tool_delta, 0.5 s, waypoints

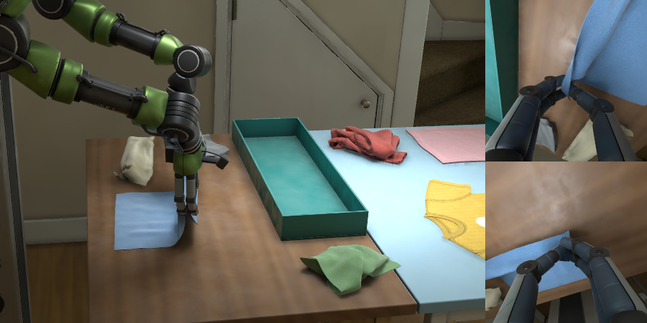R -85 708 1398, 2 100 1, -17 1 -98, 0, tips 0 -6 145, 12 -1 146, -12 3 148. L -99 699 1627, 27 96 5, -90 27 -34, 0, tips 0 4 146, 12 -6 148, -12 -5 146. Base. Camera 788, 1 39 92, 100 -4 0

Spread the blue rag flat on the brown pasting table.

R534488533499498502500t500513493i500490495m500487494 L504470547499499507501t500485492i500515493m500510495 B500500500
